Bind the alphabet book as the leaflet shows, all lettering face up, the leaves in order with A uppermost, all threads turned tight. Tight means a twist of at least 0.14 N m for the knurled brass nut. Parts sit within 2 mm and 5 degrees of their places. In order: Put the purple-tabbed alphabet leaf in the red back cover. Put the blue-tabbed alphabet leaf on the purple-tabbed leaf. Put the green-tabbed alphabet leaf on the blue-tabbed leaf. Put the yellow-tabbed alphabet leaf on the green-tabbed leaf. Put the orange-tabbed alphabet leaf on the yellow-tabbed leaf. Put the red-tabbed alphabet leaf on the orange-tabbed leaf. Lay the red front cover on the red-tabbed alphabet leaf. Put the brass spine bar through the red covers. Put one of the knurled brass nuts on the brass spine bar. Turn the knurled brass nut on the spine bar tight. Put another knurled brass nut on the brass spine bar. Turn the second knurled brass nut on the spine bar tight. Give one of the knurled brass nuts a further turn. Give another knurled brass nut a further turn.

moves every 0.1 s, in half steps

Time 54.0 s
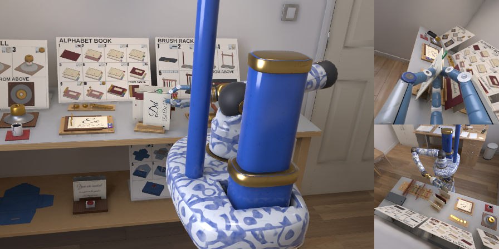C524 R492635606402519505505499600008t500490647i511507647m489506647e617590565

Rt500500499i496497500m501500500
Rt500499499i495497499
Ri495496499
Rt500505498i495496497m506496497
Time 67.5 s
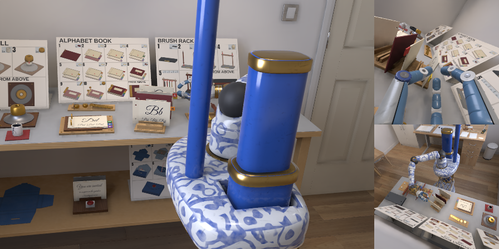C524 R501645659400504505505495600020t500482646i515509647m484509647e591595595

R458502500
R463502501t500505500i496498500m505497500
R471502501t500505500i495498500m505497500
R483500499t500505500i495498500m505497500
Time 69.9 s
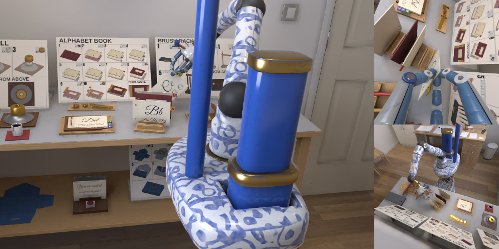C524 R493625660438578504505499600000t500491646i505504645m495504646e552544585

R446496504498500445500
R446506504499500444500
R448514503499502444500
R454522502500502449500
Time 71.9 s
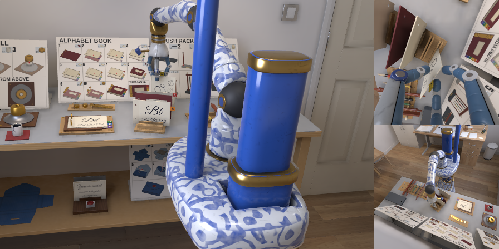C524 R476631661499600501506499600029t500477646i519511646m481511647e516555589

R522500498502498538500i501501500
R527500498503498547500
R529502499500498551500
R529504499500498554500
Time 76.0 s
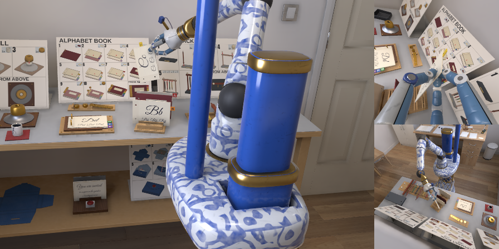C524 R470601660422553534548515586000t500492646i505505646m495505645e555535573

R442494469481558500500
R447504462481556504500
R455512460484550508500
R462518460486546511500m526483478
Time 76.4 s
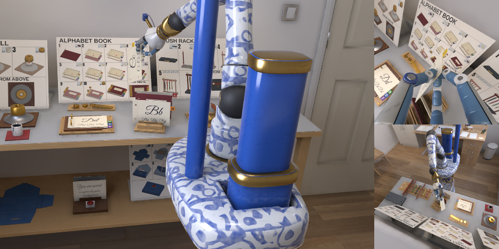C524 R457601653441559555579528555000t500492646i505505646m495505645e538527561

R463528457487546513500
R459538448488550514500
R459550436490554518500
R461564428495554522500
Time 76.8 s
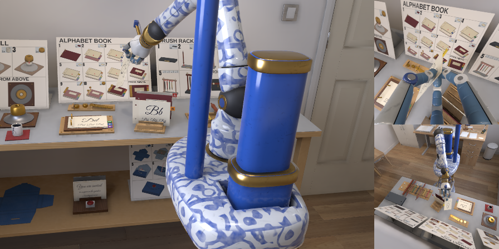C524 R448609642456558568588542521000t500492646i505505646m495505645e525526553

R460570421501550525500
R454570416509544530500e424532518
R454566411514538536500
R453562409519528543500
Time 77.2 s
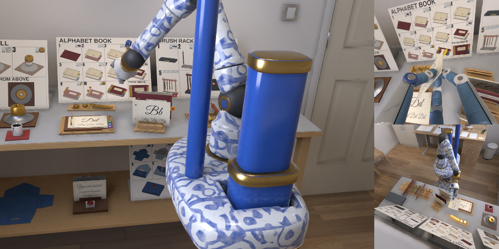C524 R440622626469547583579561495000t500492646i505505646m495505645e511532557

R452560412520520549500
R453558414520510553500
R459556420519504554500
R468556431515500556500
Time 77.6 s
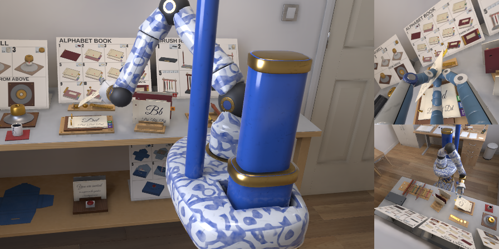C524 R430633608465522591551586499000t500492646i505505646m495505645e491548560

R480560447511498549500
R489566467508498537500
R497562483504498523500
R500548496
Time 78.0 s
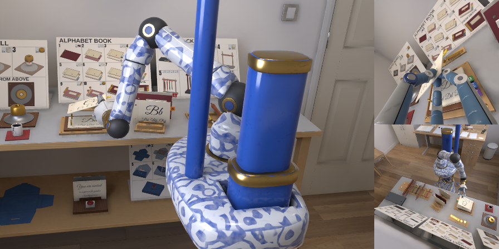C524 R427645600460506592525597505000t500492646i505505646m495505645e477566562

R502530499
R502516499
R500508500
hold
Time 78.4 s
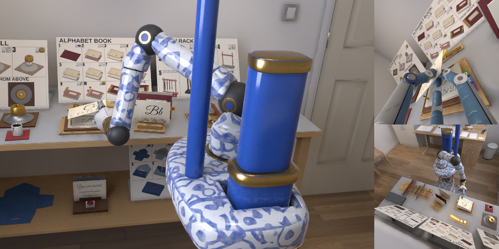C524 R427649600460505591524597505000t500492646i505505646m495505645e475570562

R500500500
hold
hold
R502508499499500503500
R501516497501500506500
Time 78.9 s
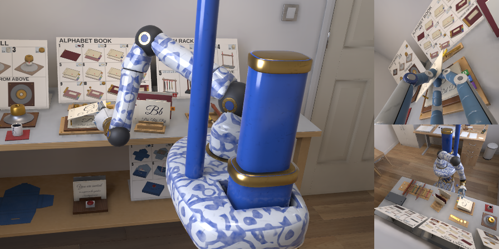C524 R427650600460505591523597505000t500492646i505505646m495505645e475571563

R501516497
R500510500
R501508502
R500508500
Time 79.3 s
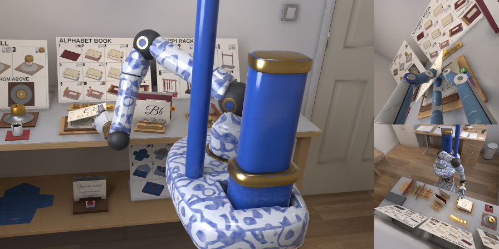C524 R427653600460504591521598506000t500492646i505505646m495505645e474575563

R500508500
R500508500
R500510500
R500512500
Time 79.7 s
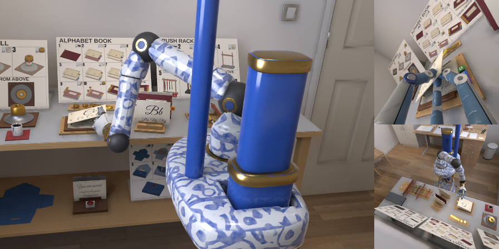C524 R427655600460503592521598506000t500492646i505505646m495505645e473576563

R500512500
R500508500
hold
hold
hold
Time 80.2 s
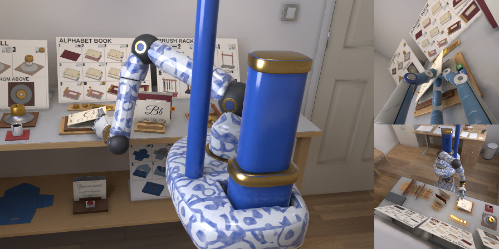C524 R427657600460503591521598506000t500492646i505505646m495505645e472578563

Rt500513493i486491490m514491491
Rt500499500i499500500m501500500
Ri501500500m499500500
Rt500499500i501500500m499501500
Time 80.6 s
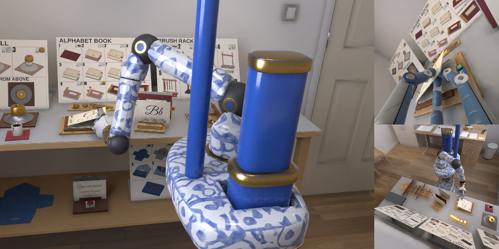C524 R427657600460503591521598506003t500490647i507506647m493506646e472578563

Rt500499499i501501499m498501499
R502500499497500499500t500498499i502501499
R503502501491500496500t500492499i507503499m493503500
R504504502485500490500i508503500m493502501
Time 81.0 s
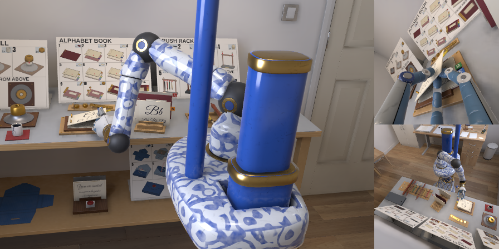C524 R427657600460508591523597501011t500485646i510507646m490508645e473577564

R504508502478500487500t500495500
R504510502473500486500
R507508500472500484500m498501501
R509506492473500486500
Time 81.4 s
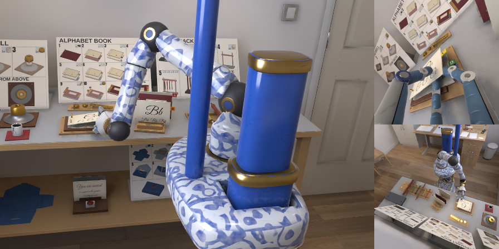C524 R428660600462529588533593484019t500482646i515510646m485507646e479569567

R511504479
R512502474493500497500
R510500478e495494487
R508500486
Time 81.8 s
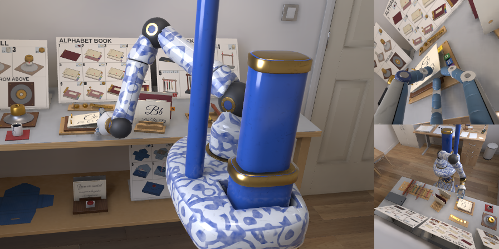C524 R430660595462534586535591479020t500482646i515510646m485509647e480565566

R505500490
R504498491497500499500
R504490491491500496500
R505478492483500491500
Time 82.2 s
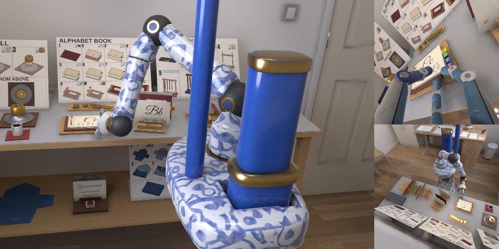C524 R431659593463539584537589475020t500482646i516510646m485509647e481563565

R505450497482500490500
R504424502482498485500
R511420514487490471500
R518430526490480457500
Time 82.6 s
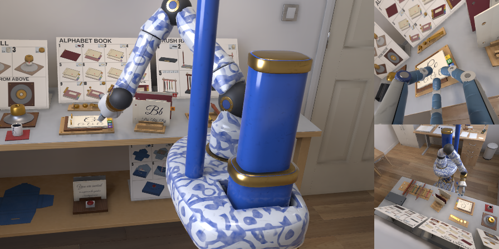C524 R433645594466554577552579468020t500482646i516509646m485509647e494546563

R527440537488470453500
R536448541486464457500
R547452544484456465500
R553456545484452473500
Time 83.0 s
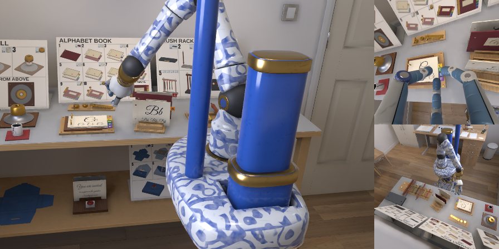C524 R440636602465569563577559478020t500482646i516509646m485509647e515531558

R560460546486446480500
R563464544490444487500
R564470536497448495500
R559480528500454500500
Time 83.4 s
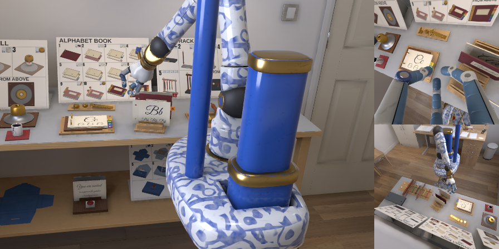C524 R454627610450576541586551511020t500482646i516509646m485509647e531523550

R557490522500458500500
R557492522504460502500
R557492517509460507500
R561492517511460510500
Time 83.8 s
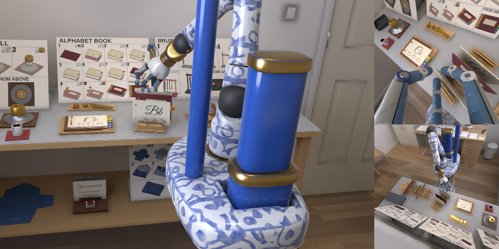C524 R464625613439574530579551534020t500482646i516509646m485509647e546524554

R572496515513454513500
R580502513519450516500
R585506510524452521500
R583510506529454525500
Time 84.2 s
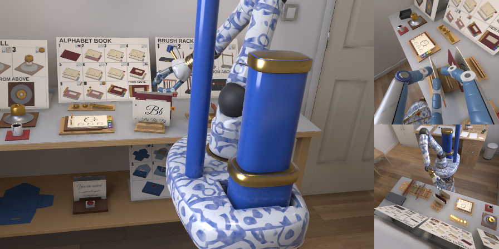C524 R482624616422560515552550569020t500482646i516509646m485509647e565529559

R581516503531458528500
R577520500534462529500e621582530
R571524497537466531500e621596523
R567530495541472534500e613606516
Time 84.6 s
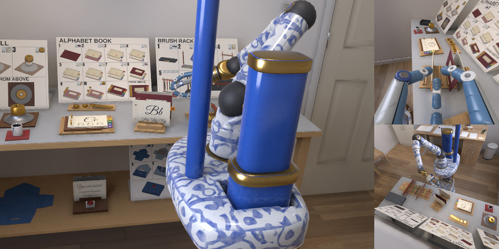C524 R498627615408539507522535591020t500482646i516509646m485509647e590545565

R560534495541478534500e603612508
R551534492544484534500e592620501
R544538492547488535500e581628496
R529544490542492531500e566628493
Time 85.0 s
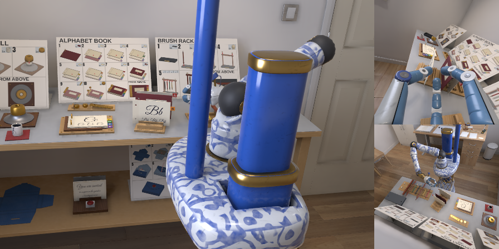C524 R509635614401513506506506600020t500482646i516509646m485509647e611570565

R493554492530496522500e534618514
R464556498519498512500e509596530
R461540500
R474524499
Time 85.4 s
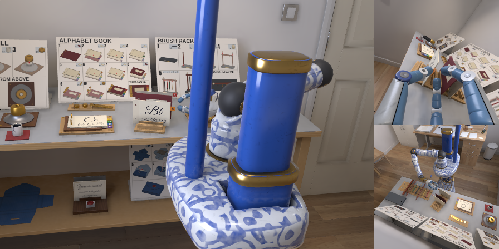C524 R503644613400504505505494600020t500482646i516509646m485509647e615591569

R486510499
R494504501
hold
R500500500
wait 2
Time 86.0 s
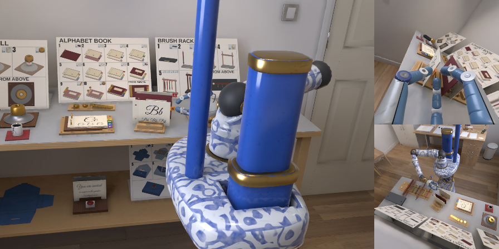C524 R502645613400505505505494600020t500482646i516509646m485509647e615593570

R487498501
R473498502t500502500i498498500m502498500
R464500503t500505500i496497500m504497500
R464500503m505497500
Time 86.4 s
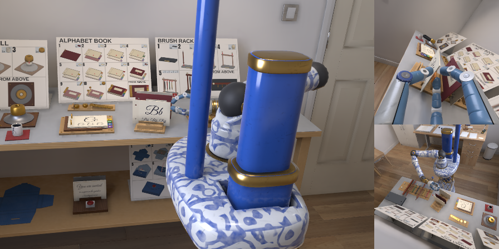C524 R496645614400505505505495600015t500485646i513508647m487508647e613594573

R468498501t500505500i496498500m505497500
R474500499t500505500i496498500m505497500
R486500499i496498500m505497500
R496500500t500505500i496497500m505497500
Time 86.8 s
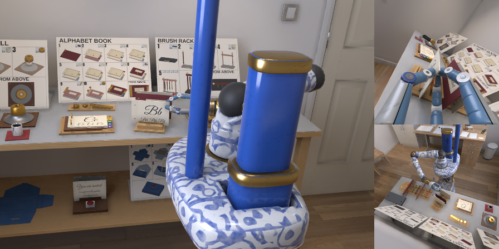C524 R491645614400505505505495600006t500489647i509506647m491505648e612597575

Rt500499500i495497500m506496499
Rt500502499i499499499m503498498
Rt500511494i488493492m513492491
Rt500520489i479488483m522486482
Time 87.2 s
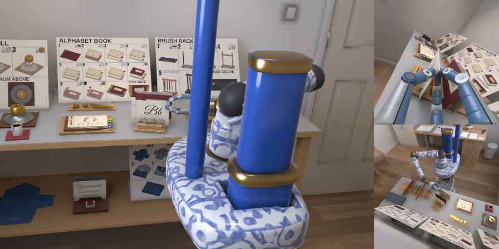C524 R491645614400505505505495600001t500490647i507504646m495504647e612597575

Rt500525484i472484476m529483474
R503498501m528483475
R519494500m527483476
R537486499499500494500
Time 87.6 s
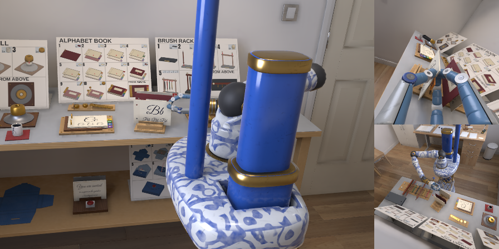C524 R494644614400505505505495600000t500492646i506504645m495504646e612596574

R546472498498502480500
R540458497498502469500
R521448499498502457500
R498444501496502451500
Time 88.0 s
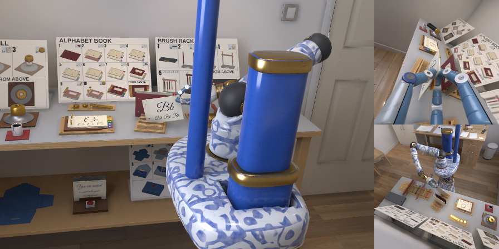C524 R501637614404526507506496600000t500492646i506504645m495504646e609570568

R482448501494502448500
R476454503496500446500
R471460506496500446500
R465464504497502448500i474484478
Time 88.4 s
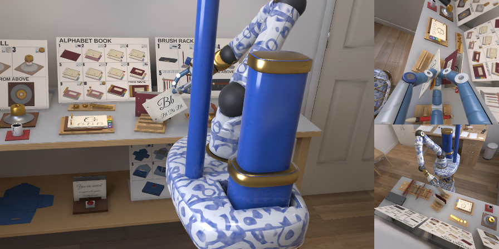C524 R496627614424565505505498600000t500492646i506504645m495504646e580536561

R460472503497502448500
R454478504499502447500
R449486505499502447500
R448494503499502447500
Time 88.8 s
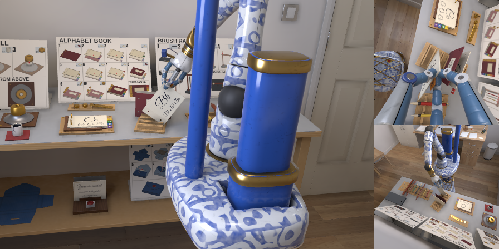C524 R488625614450587503505499600000t500492646i506504645m495504646e552524554

R449504505499502447500
R450512507500502446500
R455518506501502451500
R463522504500502458500
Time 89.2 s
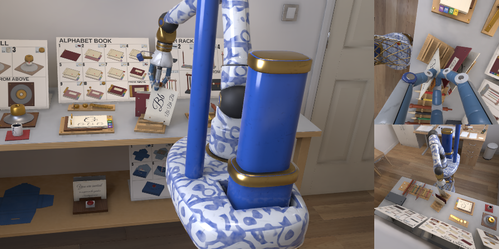C524 R477628615489599502505499600000t500492646i506504645m495504646e537527561

R473522502499502468500
R482518501500500477500
R493510500502500487500
R497504499501500495500t500517490i480488485m521486483
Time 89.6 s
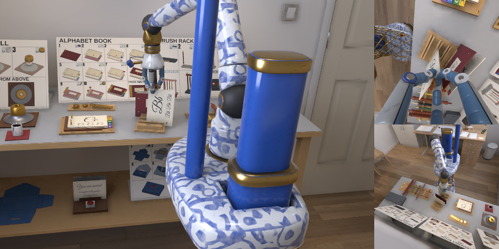C524 R474631615503600501505498600000t500492646i506504645m495504646e528532567

R500502500t500506497i493495496m508495495
Rt500499500i501500500m499500500
Rt500499500i501501500m499501500
Rt500499499i501501499m499501499
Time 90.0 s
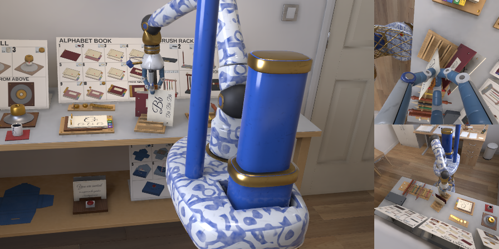C524 R474631615504600502505498600003t500489647i508505646m494506647e528532567

Rt500499499i502501499m498501499
Rt500495500i505502500m494503500
Rt500487500i510505501m488505500
Ri510505501m488505500
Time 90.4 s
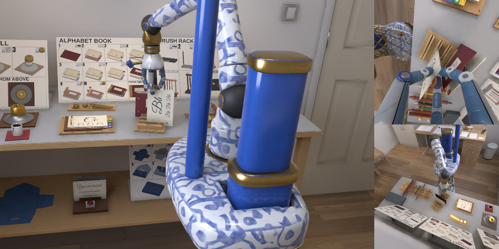C524 R474631615504600502505498600013t500484646i512507646m489508646e528532567

R504500500500500507500t500493500i508504501m491504500
R509500499500500516500
R518500499501500529500m498501501
R522502498500498539500
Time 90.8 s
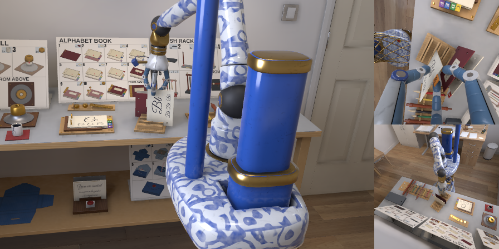C524 R476631615489599503505498600030t500477646i519511646m480512646e533529565

R527502498500498547500
R528502497500498551500
R529504499501498553500e593500500
R531508500501500553500e612518519
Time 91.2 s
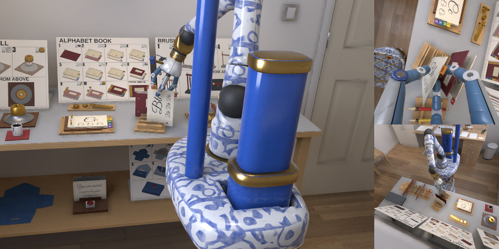C524 R480631615458591504505498600030t500477646i519511646m480512647e548527561

R531510500500500554500
R528510497500498554500
R527508498502498555500
R527510498502498555500t500502500i498499500m503498500
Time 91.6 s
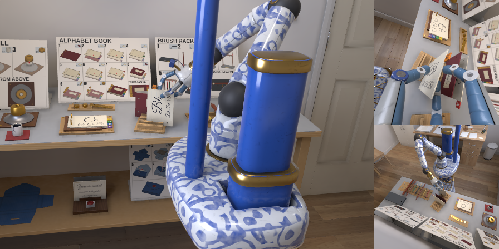C524 R486633615424565505505498600030t500477646i519511646m480512647e578540569

R527512498501498556500t500504500i496498500m504497500
R525512499501498556500t500504500m505497500
R521512497502498550500t500504500i496497500m505497500
R517512497502500543500t500504500i496497500m505497500
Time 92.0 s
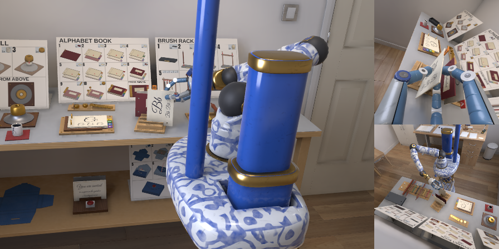C524 R491634615406533505505498600020t500482646i515509647m485508647e608573571

R512510497501500532500t500504500i496497500m505497500
R509506499501500521500t500504500i496498500m505497500
R504502500500500512500t500504500i495498500m505497500
Rt500504500i495498500m505497499
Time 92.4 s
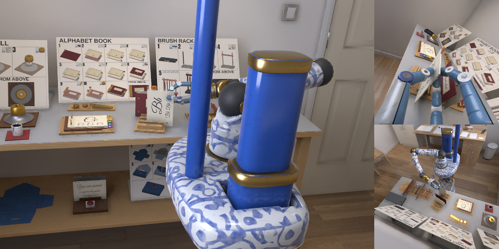C524 R493635615402520506506498600010t500486646i511507647m490506647e615590569

R500500500t500504501i495497500m505497500
Rt500504501i495497500m505497500
Rt500499500i495497500
R500500500t500506497i494496496m507496495
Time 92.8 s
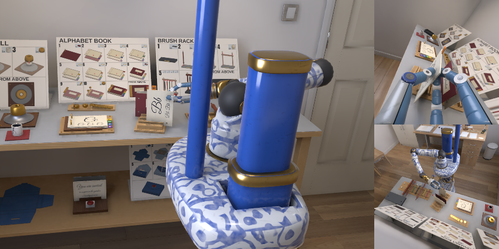C524 R493635615402519506506498600003t500487648i507504648m493504648e615590569

Rt500515491i483490487m518489486
Rt500524486i474485477m527485476
Rt500524484i473484475m528484474
Ri473484476m528484475
Rt500523485
hold
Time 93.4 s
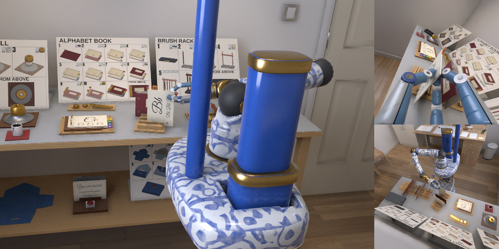C524 R493635615402519506506498600000t500491646i505503645m495503646e615590569

R500496500
R500484500
R500466500
R500442500
